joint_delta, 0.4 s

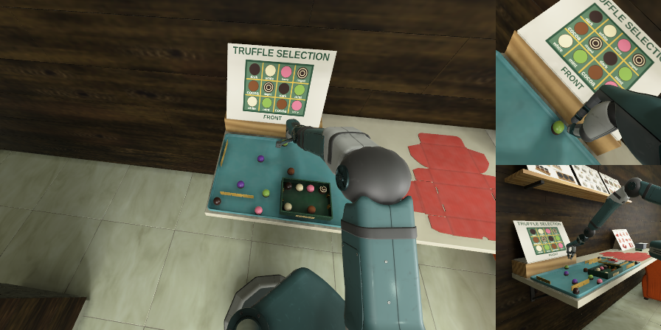R joints -56 55 82 -5 0, 455 603 96, 11 16 -98, 55 81 20, 0, tips 15 36 124, 16 55 126, 6 43 74. Torso joints 710. Base. Head 55 58. Camera -21 229 797, 30 43 -85, 82 -57 0

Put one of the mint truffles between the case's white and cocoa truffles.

R499559427504501522t500485500i499518499m500500500 B500500500 E499500
